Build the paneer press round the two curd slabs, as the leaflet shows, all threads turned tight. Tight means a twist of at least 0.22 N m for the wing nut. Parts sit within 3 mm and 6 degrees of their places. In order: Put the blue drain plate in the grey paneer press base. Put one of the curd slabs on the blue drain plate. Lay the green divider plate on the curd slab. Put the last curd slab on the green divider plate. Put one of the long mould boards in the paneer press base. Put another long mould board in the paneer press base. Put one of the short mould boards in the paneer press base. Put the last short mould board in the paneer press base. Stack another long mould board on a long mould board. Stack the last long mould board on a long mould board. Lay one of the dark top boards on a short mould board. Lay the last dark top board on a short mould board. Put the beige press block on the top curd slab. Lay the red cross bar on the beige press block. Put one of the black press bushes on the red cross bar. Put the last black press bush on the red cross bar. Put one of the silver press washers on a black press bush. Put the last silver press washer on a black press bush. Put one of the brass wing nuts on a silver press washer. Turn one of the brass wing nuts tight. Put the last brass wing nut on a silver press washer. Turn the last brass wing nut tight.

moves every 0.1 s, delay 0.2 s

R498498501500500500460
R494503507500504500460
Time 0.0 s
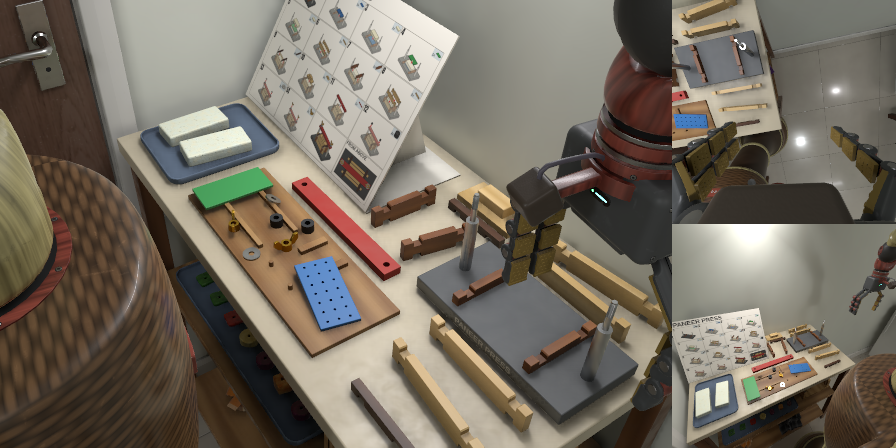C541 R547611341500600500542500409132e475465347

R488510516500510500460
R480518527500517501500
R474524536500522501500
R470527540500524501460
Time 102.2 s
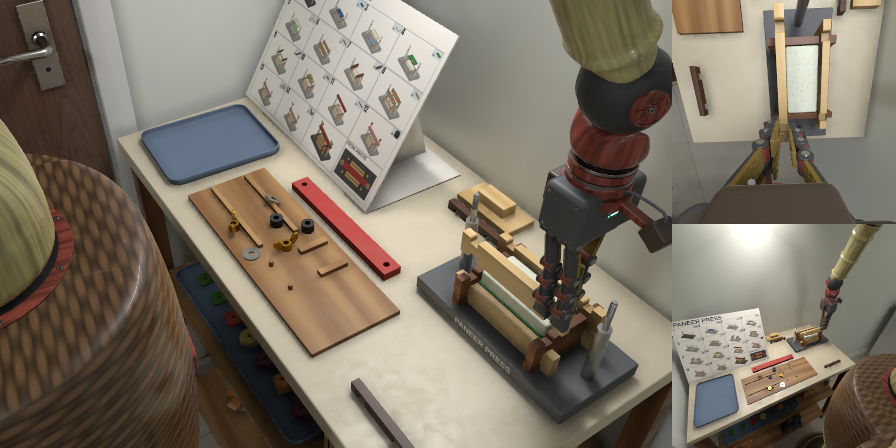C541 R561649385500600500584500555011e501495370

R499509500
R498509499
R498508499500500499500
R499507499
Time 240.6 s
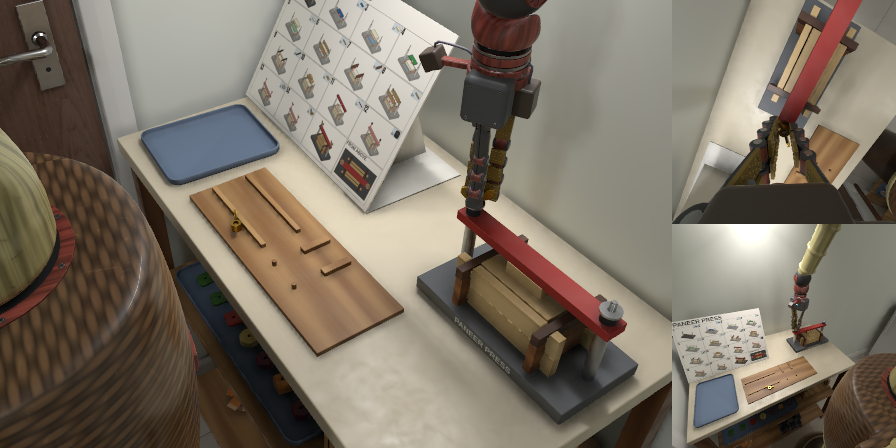C541 R544642428501600500428500431016e488489393

R497499500501559500500
R497499500501559500500
R498499500501558500500
R498499500501558500500
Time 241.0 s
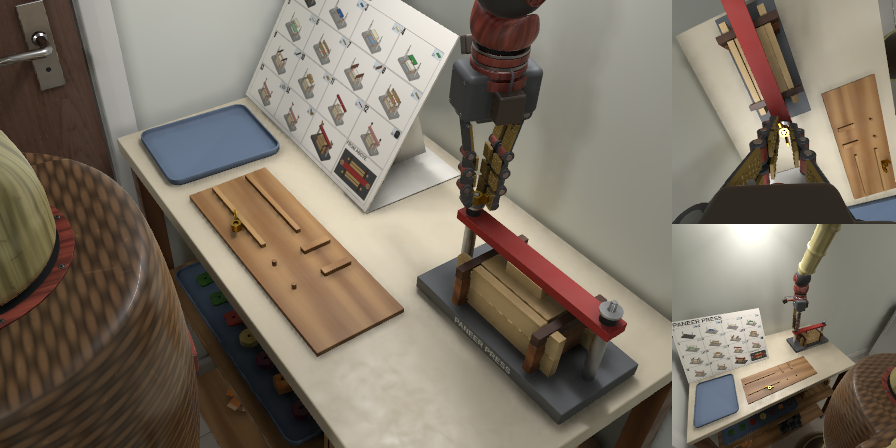C541 R544642428500600500400500506016e488489394

R498499501501554500532
hold
R499499500501504500500
R499498500500488500500
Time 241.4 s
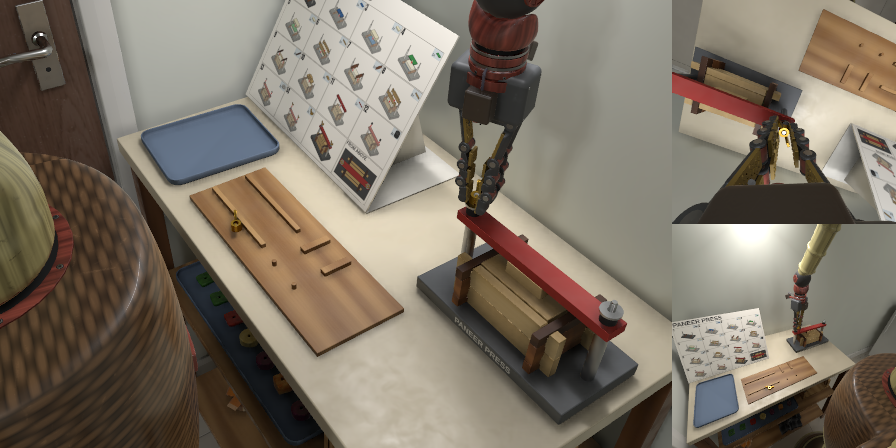C541 R543642428500600500425500566016e488489394

R499498499500482500500
R500498498500468500500
R500499497501454500500
R500498498500446500500
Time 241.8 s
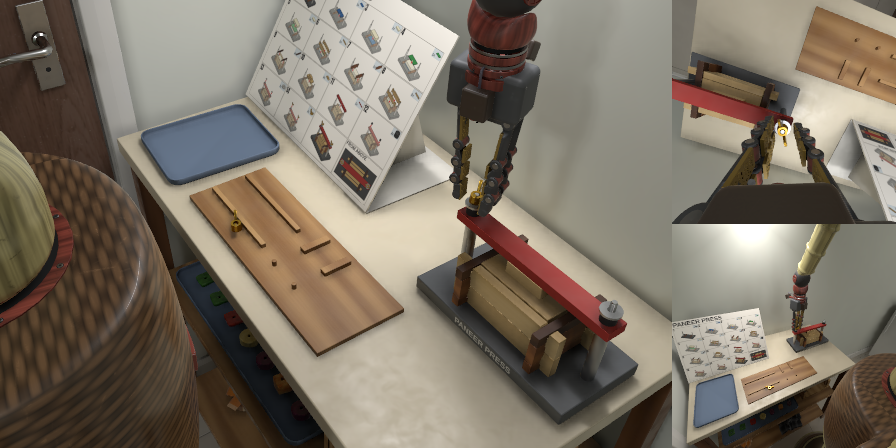C541 R543642428500600500410500544043e488489394

R499498498500445500500
R499498499500444500500
R499499498500444500500
R500498498500444500500
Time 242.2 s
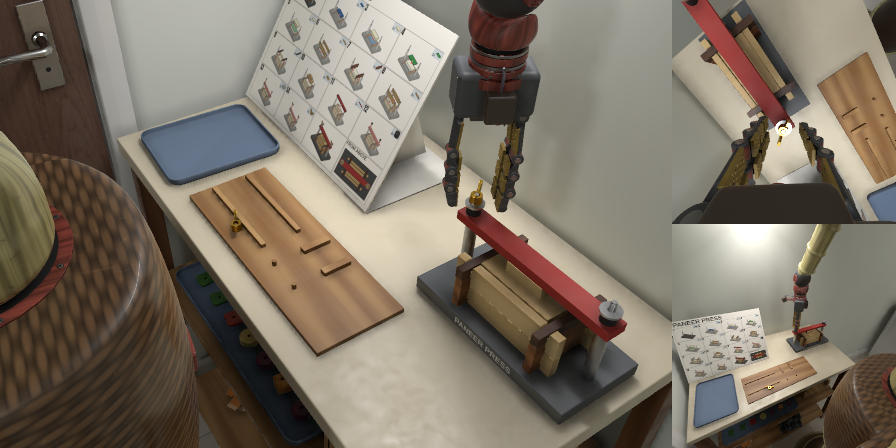C541 R543643428500600500405500468048e488489394

R500498498500445500500
R500498499500445500500
R500498499500444500500
R500498499500444500500
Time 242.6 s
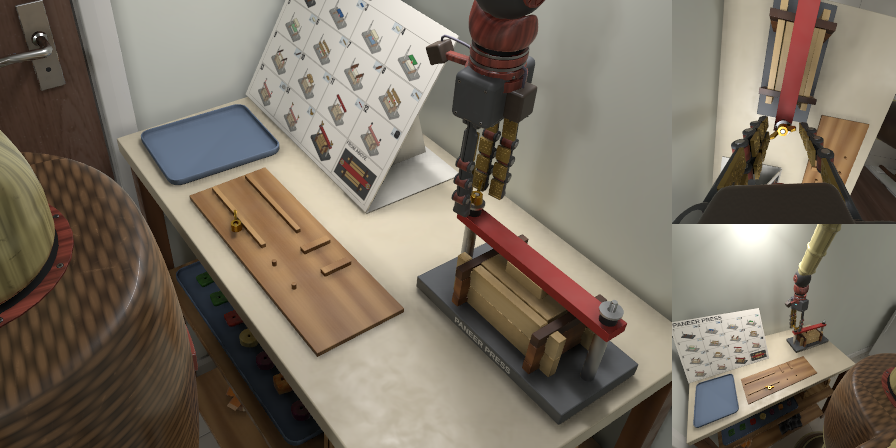C541 R543642428500600500447500415048e488489394

R500498499500445500500
R499499499500445500500
R499499499500444500500
R500498499500444500500
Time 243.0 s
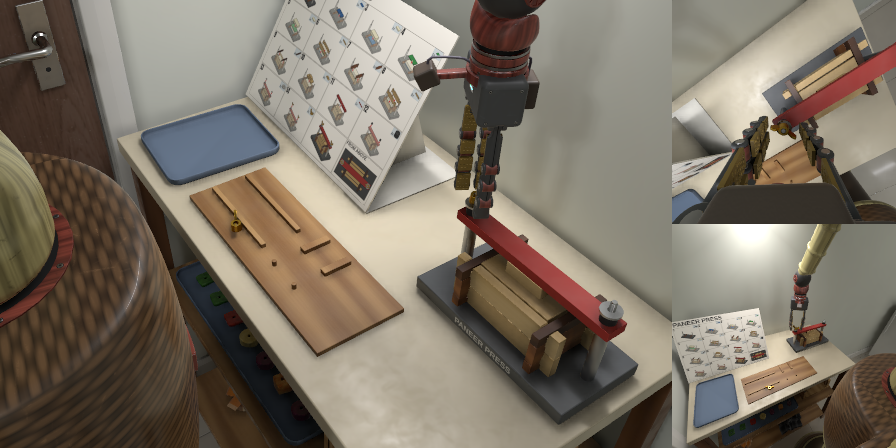C541 R544642428500600500524500403048e488489394

R500498499500444500500
R500498499500445500500
R499499499500445500500
R499498499501444500500
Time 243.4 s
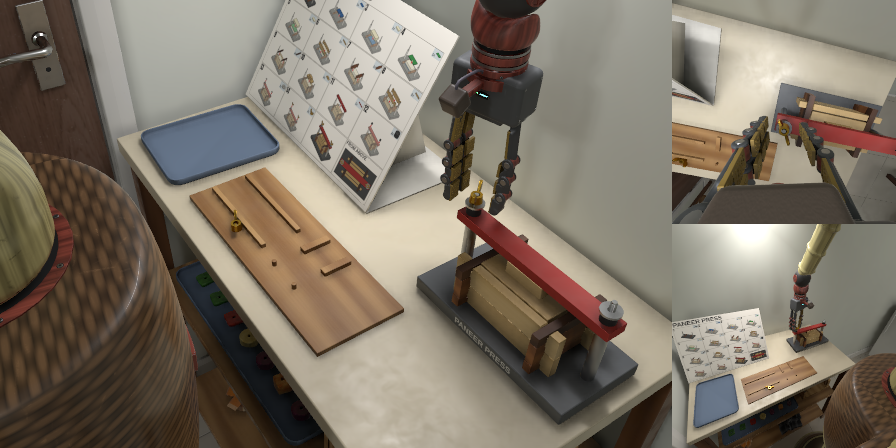C541 R544642428500600500591500458048e489490394

R499498499501444500500
R500498498500445499500
R500499499500445499500
R499499499500444500500
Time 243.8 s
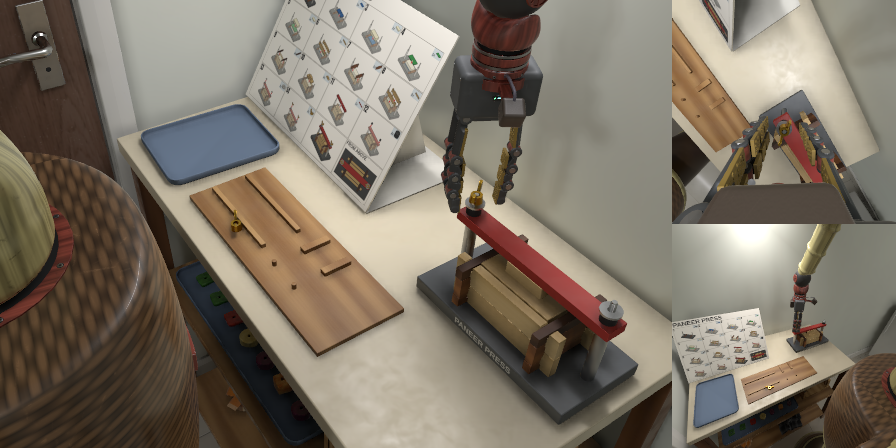C541 R544642428499600501596500526048e488490394

R499498499500444500500
R499498499500445500500
R499498499500445500500
R499498498500444500500
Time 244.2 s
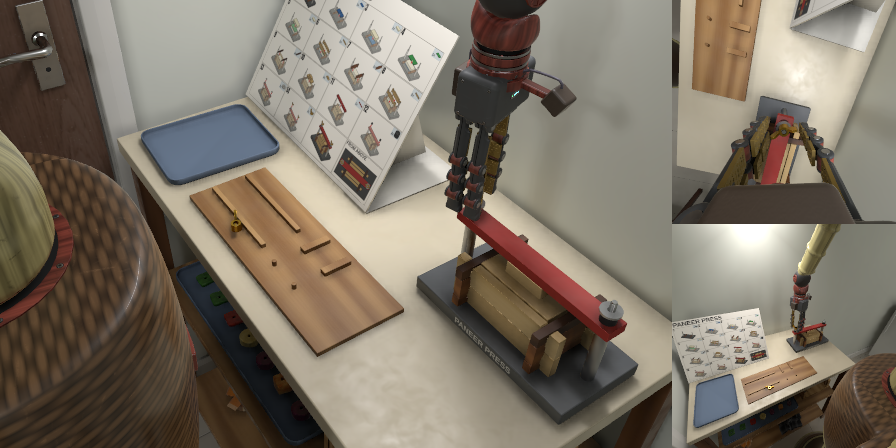C541 R544643428500600500540500592048e488490394

R499498498500448500500
R499498498501467500500
R499498499501487500500
hold
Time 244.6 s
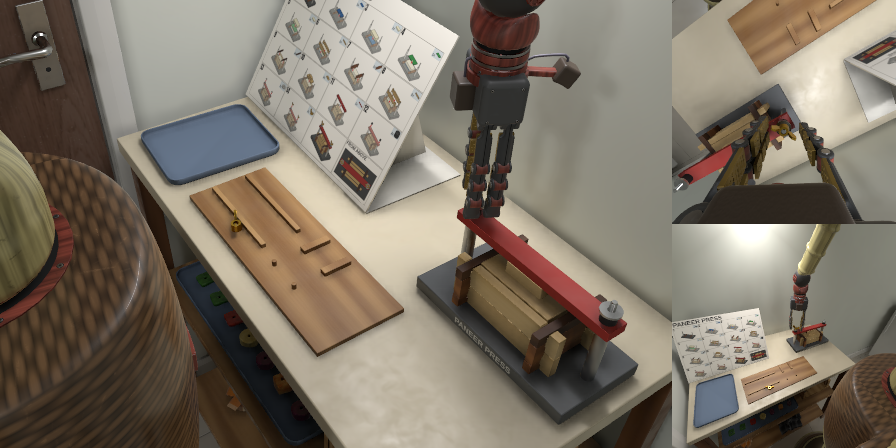C541 R543642428500600500476500597048e488490394

R499499499500500499462
hold
R499498499500500500500
hold
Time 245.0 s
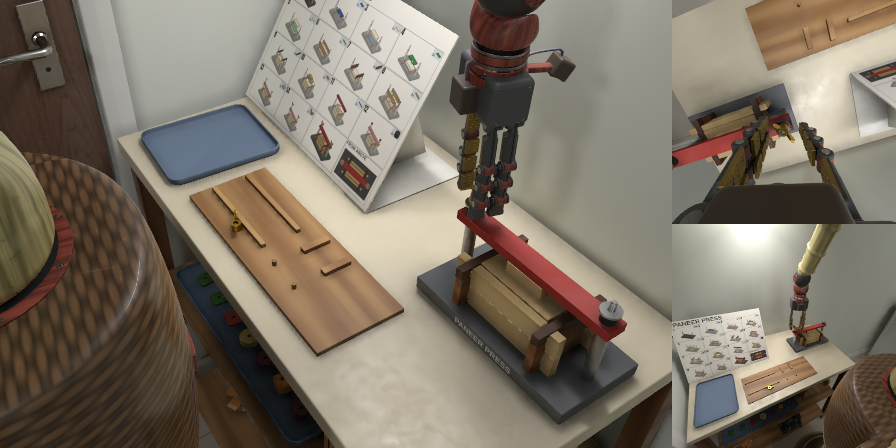C541 R543643428500600500471500596048e488490394

R500498498
hold
hold
hold
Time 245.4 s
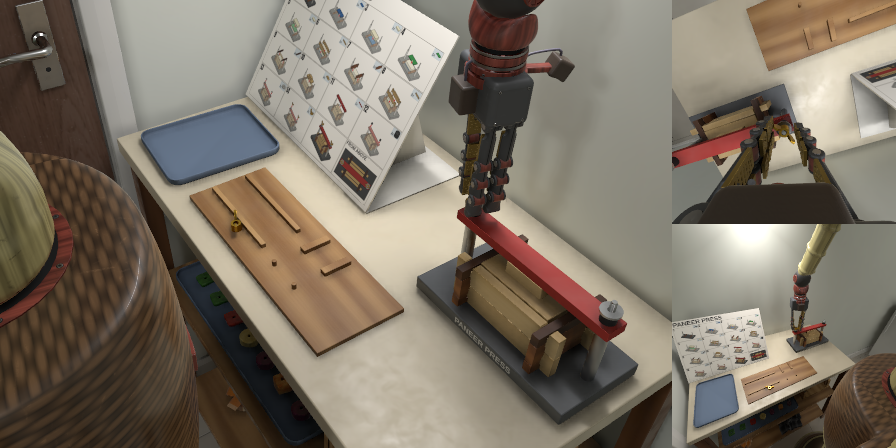C541 R543643427500600500471500596025e488490394

hold
hold
R500498500500500500493
R500498500500500500504
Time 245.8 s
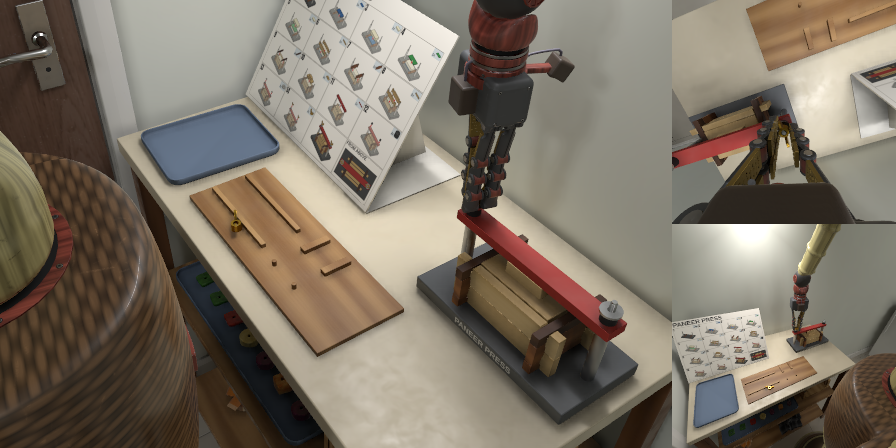C541 R543643428500600500471500596016e488490394

hold
hold
hold
hold
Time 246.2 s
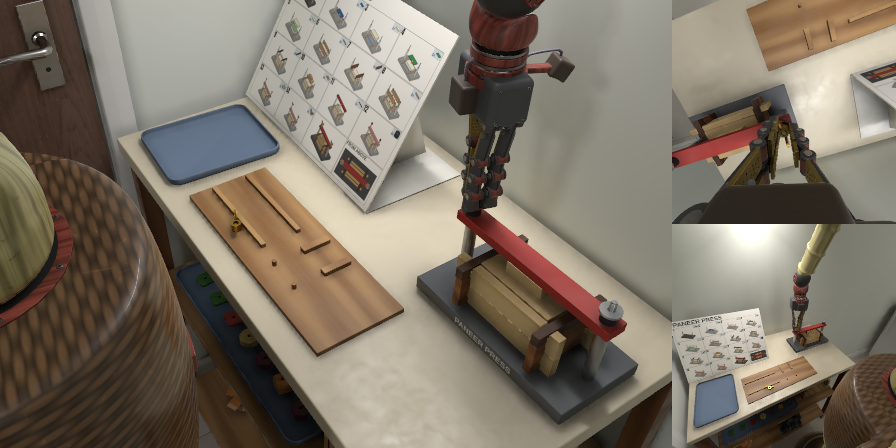C541 R543643428500600500471500596016e488490394

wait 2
R501498500501523499500
R501498500501546499500
R501498500500558500500
R501498499500558500500
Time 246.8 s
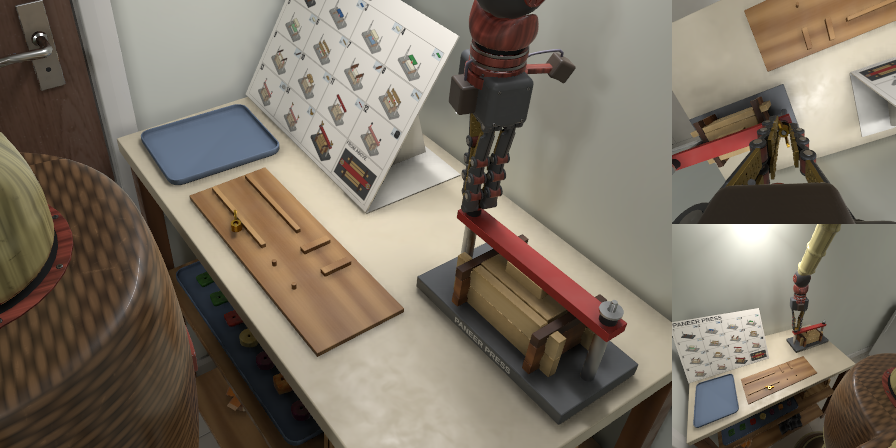C541 R543643428500600500502500600016e488490394

R501498499500559500500
R501498498500559500500
R501498498500559500500
R501498497500558500500
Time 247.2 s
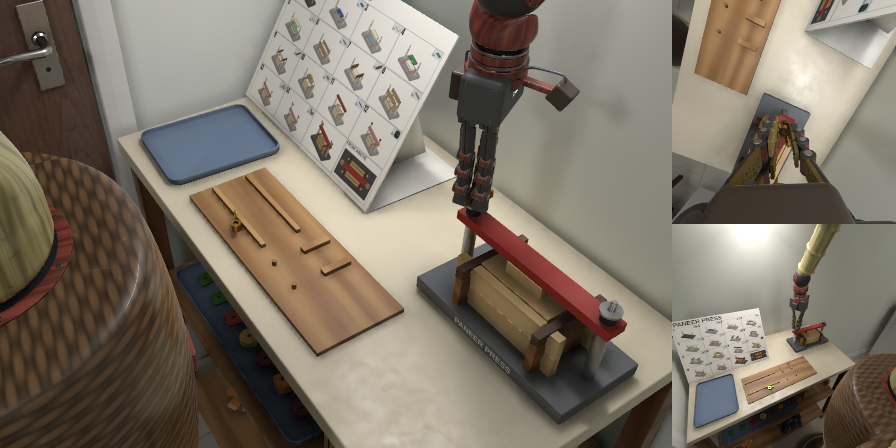C541 R543643429499600500567500574016e488490394

R500498497500559500500
R500498497500559500500
R499498496500559500500
R499498496500558500500
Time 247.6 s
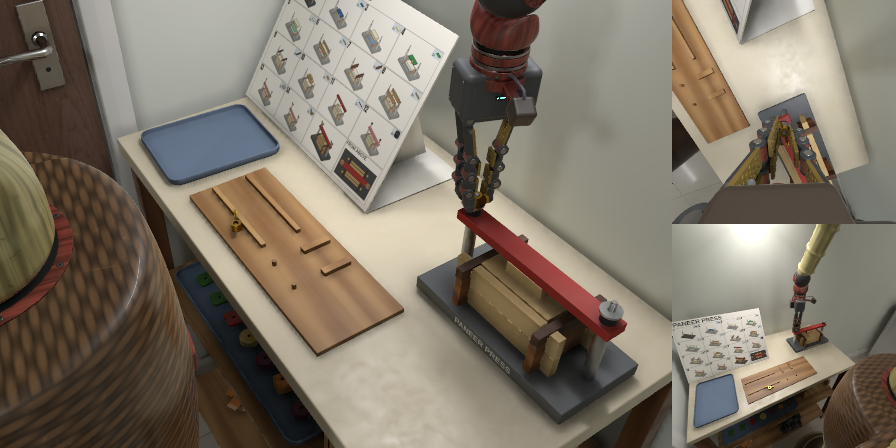C541 R544643429500600500599500490016e488490394

R498498496500558500500
R498498496500559500500
R498498496500559501500
R497498496501559501500
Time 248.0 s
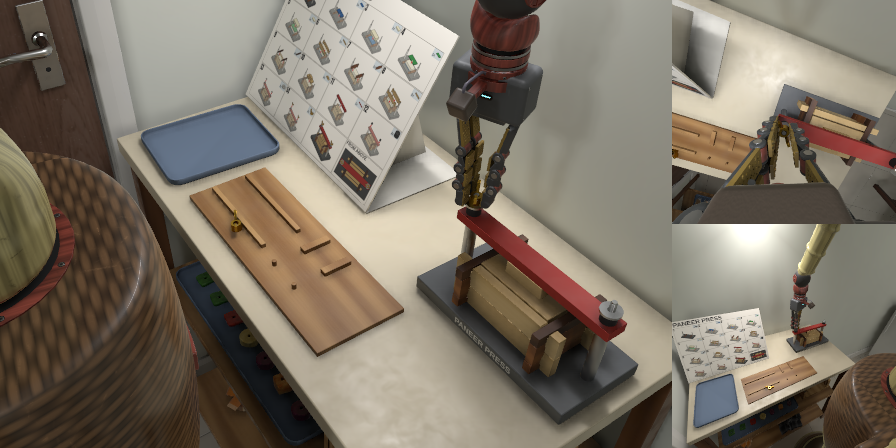C541 R544643428501600500560500420016e488490394

R497498497501559501500
R497498497500559501500
R496498497500559501500
R496498498500559501500
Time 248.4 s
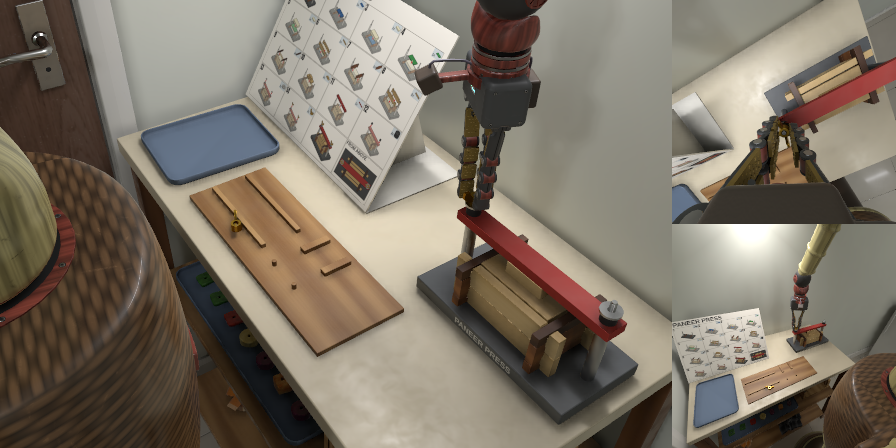C541 R544643428501600501492501400016e488489393

R496498498500558501500
R496498499501558500500
R496498499501559500500
R497498500501559501500
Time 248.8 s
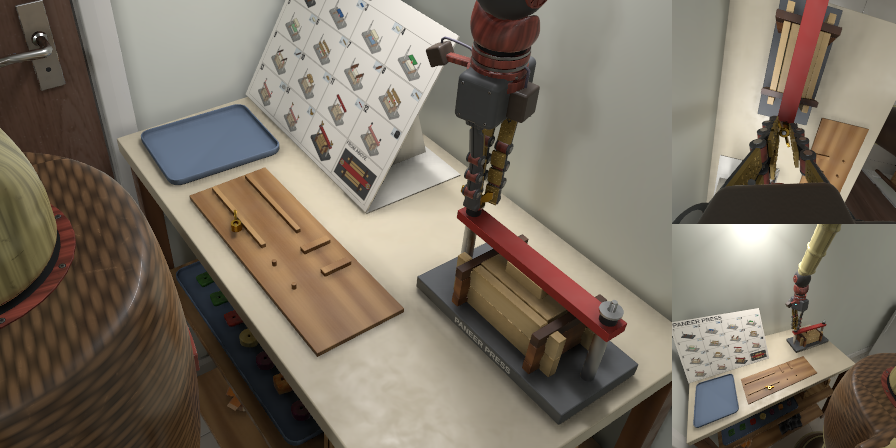C541 R544643428501600500421500438016e488489394

R497498500501559501500
R498498500501559500500
R498498501501558500500
R498498501501554500532
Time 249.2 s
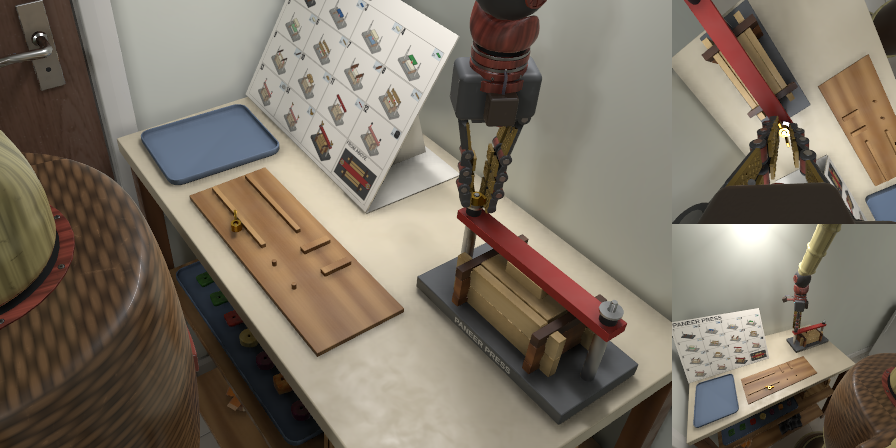C541 R544643428500600500404500527016e488490394

hold
R499498500500504500500
R499498500500488500500
R499498500501481500500
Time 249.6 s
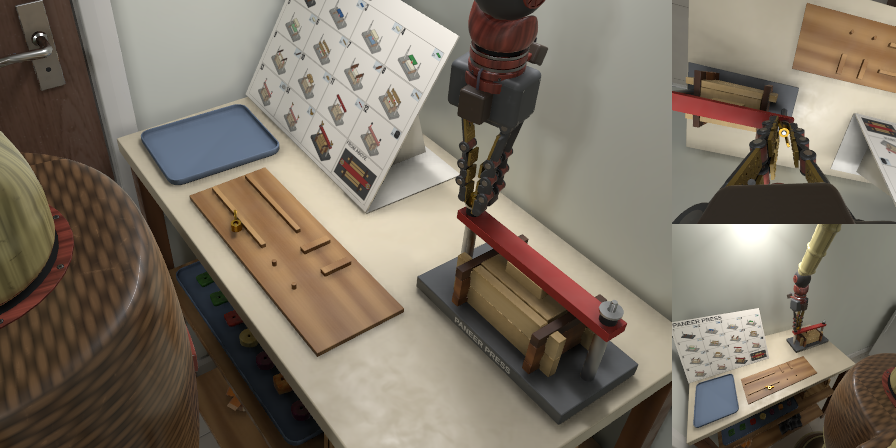C541 R543643428500600500425500566016e488490394

R499499499501467500500
R500499498500453500500
R500498498500445500500
R500498498500444500500
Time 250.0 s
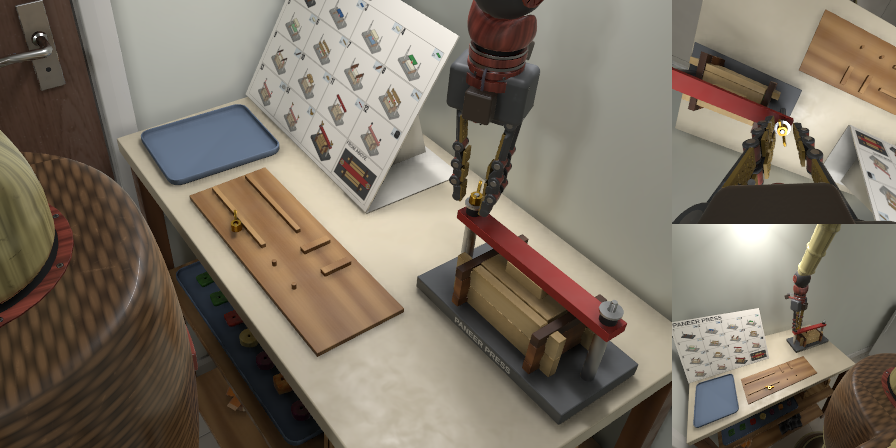C541 R543643428500600500404500527041e488490394

R499498498500443500500
R499498498500443500500
R499498499500443500500
R500499498500444500500
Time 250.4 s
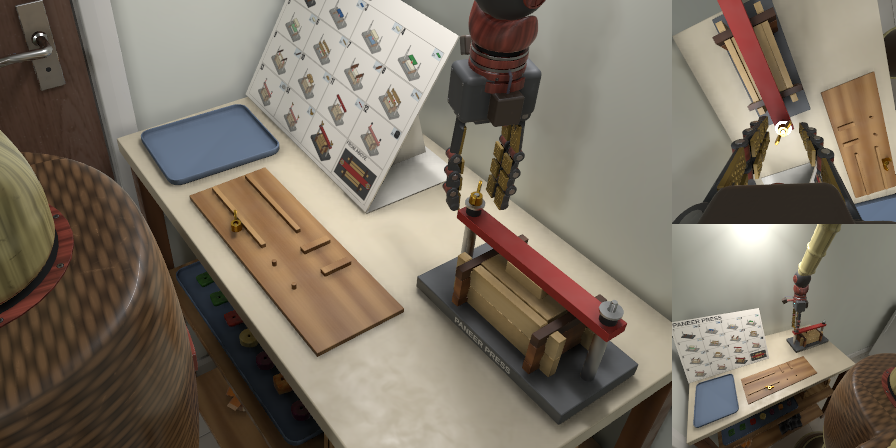C541 R543643428500600500410500457048e488490394

R500499498500444500500
R500498498500443500500
R500498499500443500500
R500498499500447500500
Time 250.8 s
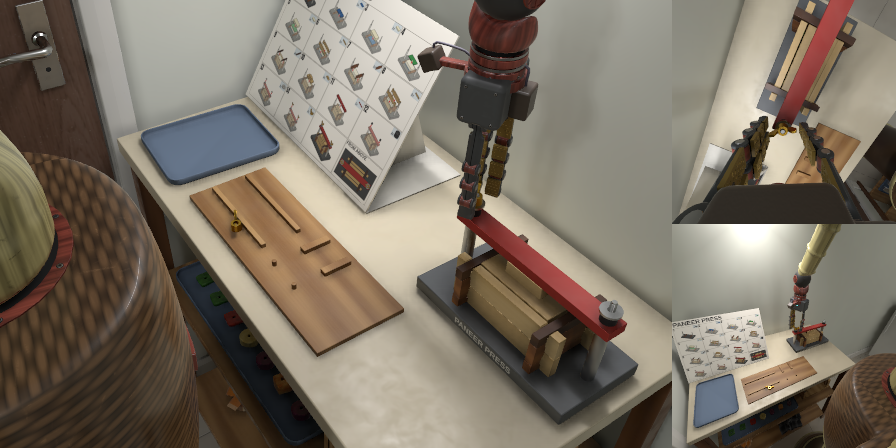C541 R543643428500600500468500405048e488490394

R500498499500466500500
hold
hold
R499499499501500500462
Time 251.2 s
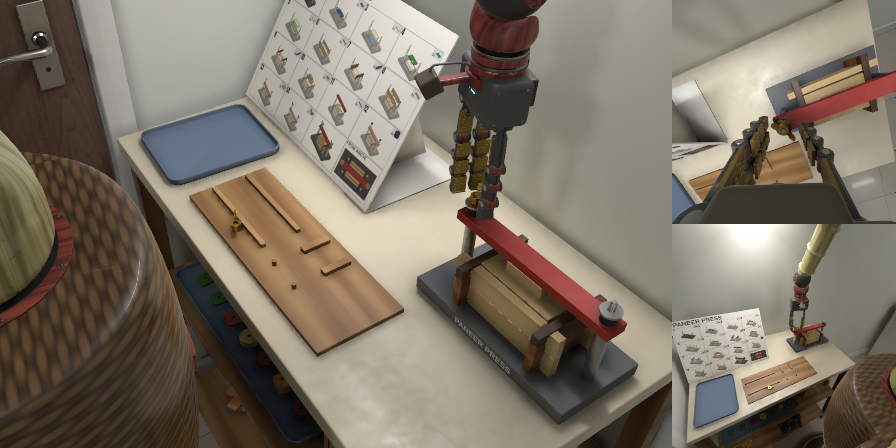C541 R544643428500600500528500404048e488490394

hold
hold
hold
hold
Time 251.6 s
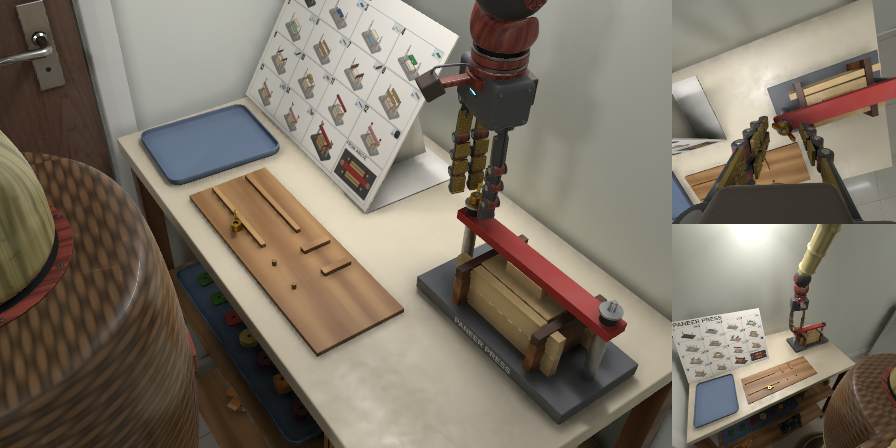C541 R543643428500600501529501404043e488490393

hold
hold
hold
hold
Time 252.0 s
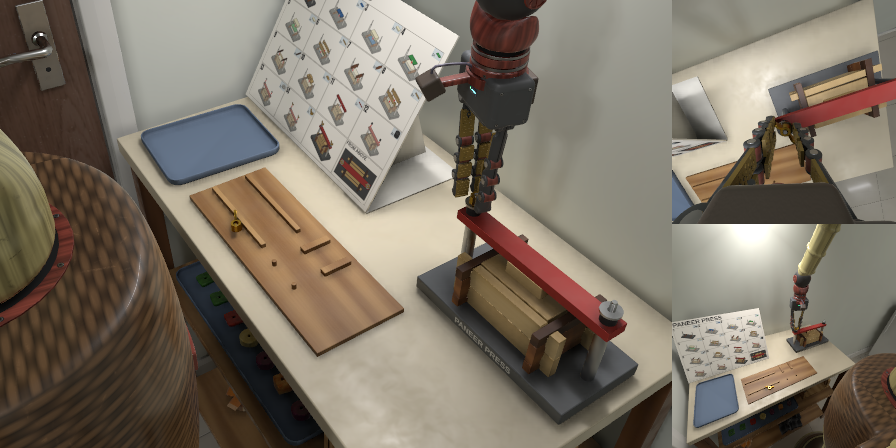C541 R544643428500600501529501404017e488490393

hold
hold
R498498498500500500495
R498498498500500500504
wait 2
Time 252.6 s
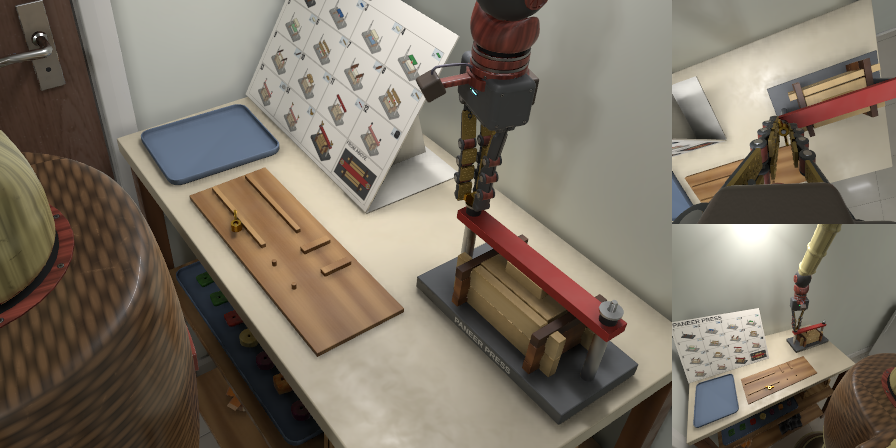C541 R544643428500600501529501404015e488490393

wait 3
R498498498500522500500
R498498498500544500500
R498498498500555501500
R498498498500556501500
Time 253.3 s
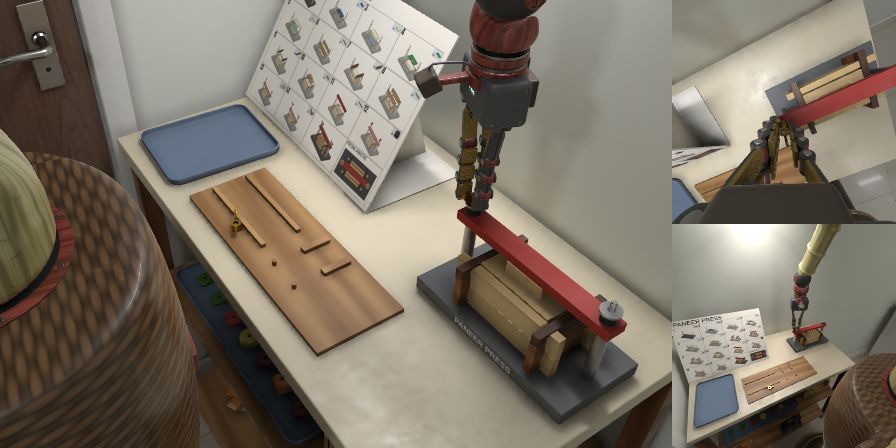C541 R544643428501600500490500400015e488490393

R498498498500557500500
R498498498500557500500
R498498499501556500500
R498498499501556500500
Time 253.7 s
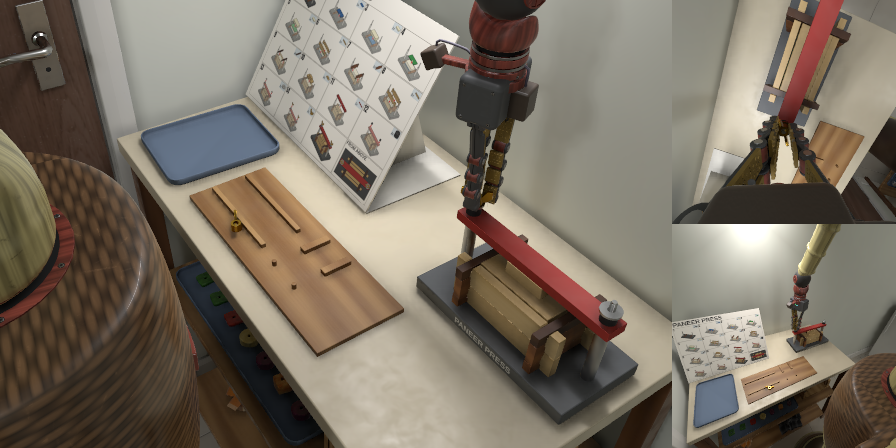C541 R544643428500600500428500430015e488490394

R498498499501556500500
R498498499500555500500
R498498499500546500500
R498498499500534500500
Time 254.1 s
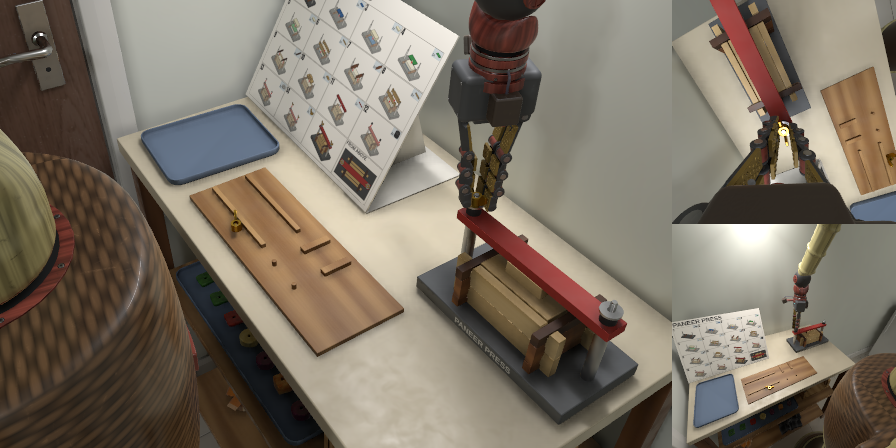C541 R543643428500600500400500509015e488490394

R498498499500520500500
hold
hold
hold
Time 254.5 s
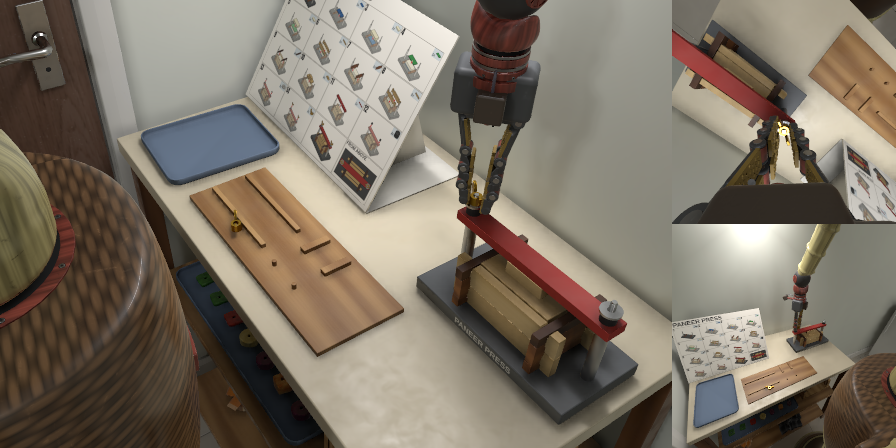C541 R544643428500600500405500530016e488490394

R498499498500502499514
hold
hold
R498499498500502500500
hold
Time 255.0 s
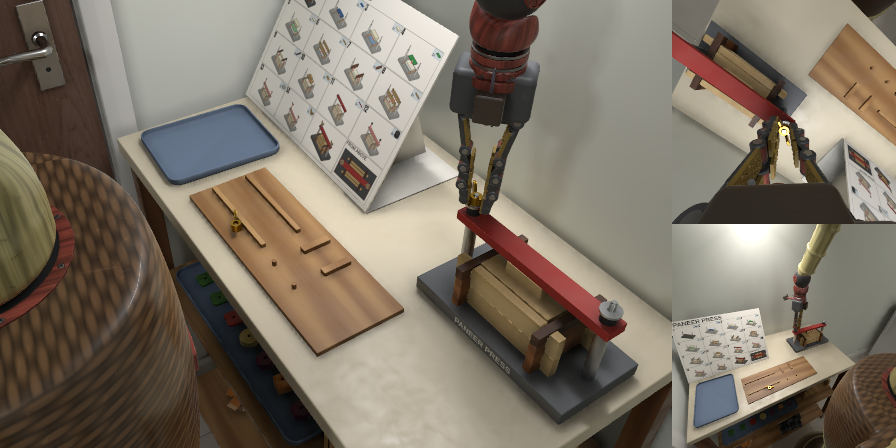C541 R543643428500600500405500531020e488490394

hold
R500498499
hold
hold
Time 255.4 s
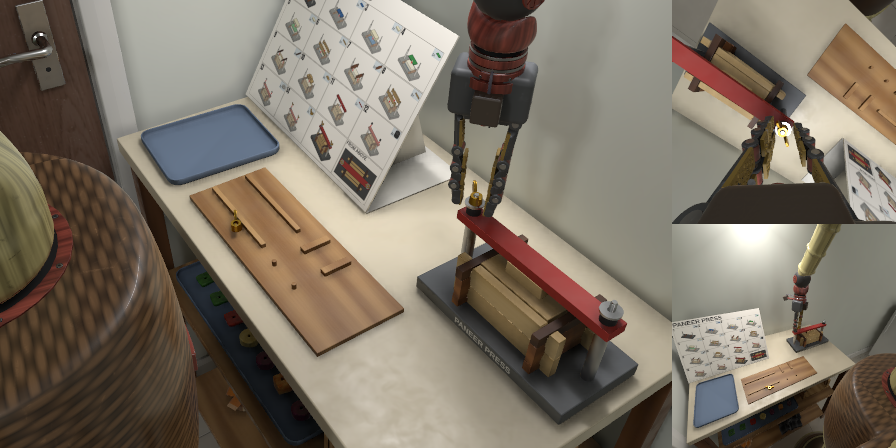C541 R543643428500600500405500532030e488490394

hold
R500487499500500500485
R499476499
R495474500
R486483501500498500500
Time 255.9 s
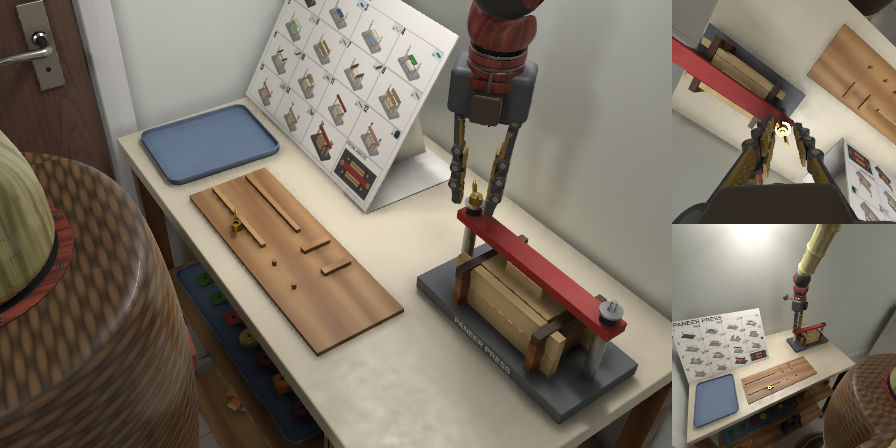C541 R544638428500600500405500532030e486487393

R475496505500496500500
R465507508500494500500
R456515510500493501500
R453516512500492501500
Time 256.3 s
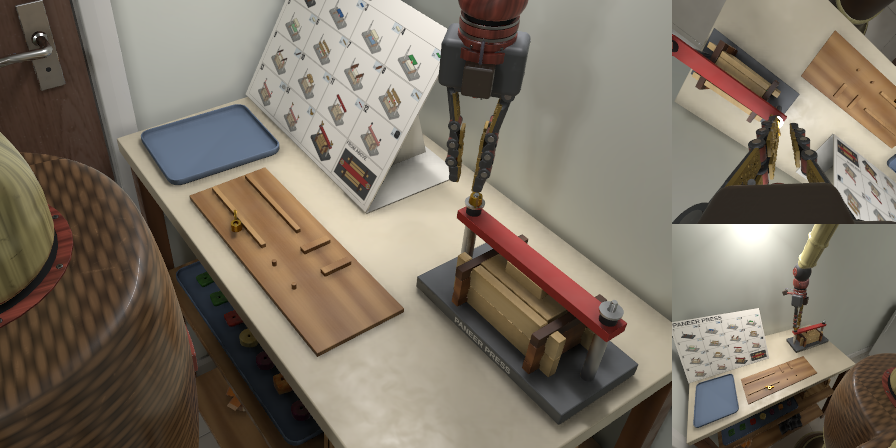C541 R536635430501600500404501528015e481483394

R451516512500492500500
R451516512501492500500
R450517511501492501500
R451516511500492501500
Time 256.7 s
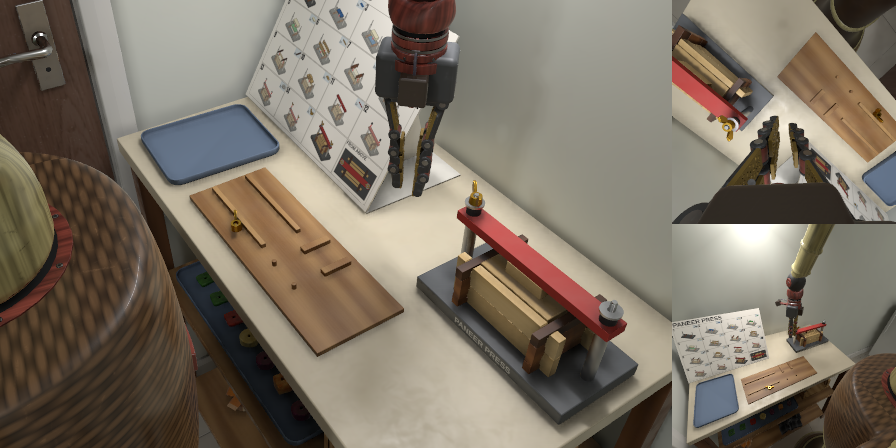C541 R514644437501600500401501516015e474484400

R451517512500492501500
R451517512501492501500
R451517512501492500500
R451516512501491500500
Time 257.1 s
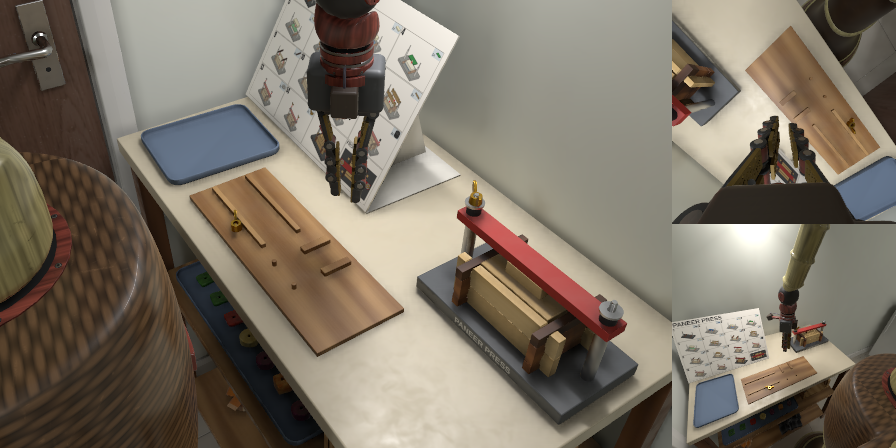C541 R497650442500600499400500506015e466487408

R450516512500492501500
R452516512500492501500
R456515511501493501500
R461513509501493501500
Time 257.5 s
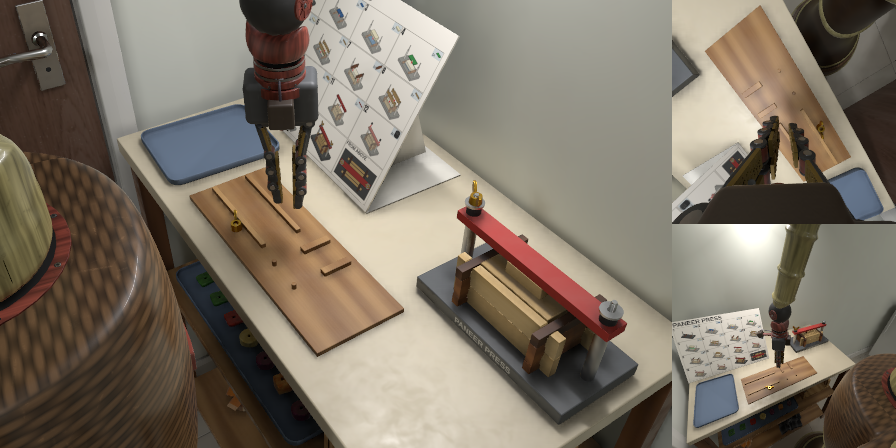C541 R476658447501600499400500494015e456491417

R470509507501495501500
R480506505501497501500
R491502502
Re501501510
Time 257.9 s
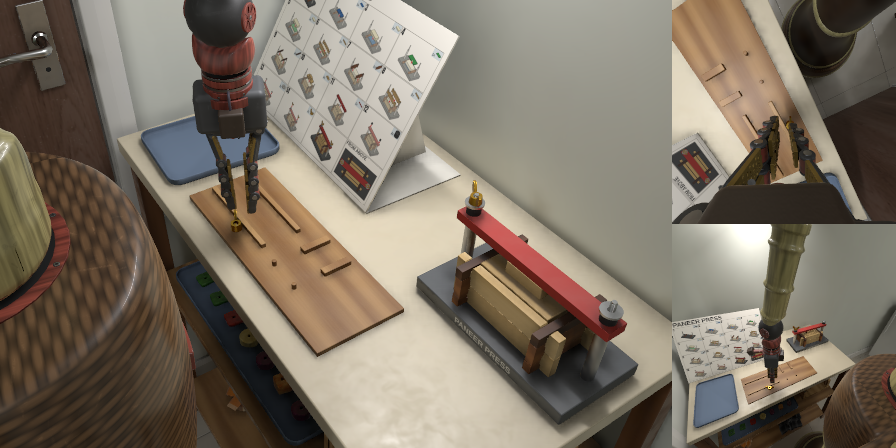C541 R461664452500600500401500485015e449494423

R500498499
R499498499500500500500
R499498499
hold
